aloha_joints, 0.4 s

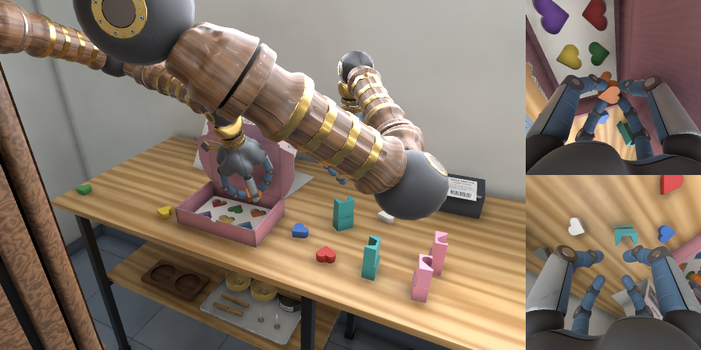R joints 60 52 -79 103 54 -106 -56, 651 -338 945, 0 0 -100, 0 100 0, 55, tips 0 -38 179, 37 0 179, 0 37 179, -37 0 179. L joints 15 71 -110 114 45 -84 -30, 530 -103 897, 34 -3 -94, 69 69 22, 36, tips 0 26 179, 28 0 178, 0 -30 179, -26 0 179. Torso joints 427. Base. Camera -243 -589 1425, 76 44 -47, 48 -87 -4
[0.259, 1.243, -1.913, 1.992, 0.778, -1.474, -0.516, 0.18, 0.000, 0.026, 0.179, 0.028, 0.000, 0.178, 0.000, -0.030, 0.179, -0.026, 0.000, 0.179, 1.053, 0.911, -1.383, 1.803, 0.942, -1.858, -0.979, 0.28, 0.000, -0.038, 0.179, 0.037, 0.000, 0.179, 0.000, 0.037, 0.179, -0.037, 0.000, 0.179, 0.427, 0.000, 0.000, 0.000]

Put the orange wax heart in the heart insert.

[0.243, 1.237, -1.905, 1.972, 0.773, -1.467, -0.516, 0.11, 0.001, 0.019, 0.176, 0.018, 0.000, 0.174, 0.000, -0.017, 0.173, -0.017, -0.003, 0.175, 1.053, 0.911, -1.383, 1.803, 0.942, -1.858, -0.980, 0.28, 0.000, -0.037, 0.178, 0.038, 0.000, 0.179, 0.000, 0.038, 0.179, -0.038, 0.000, 0.179, 0.427, 0.000, 0.000, 0.000]
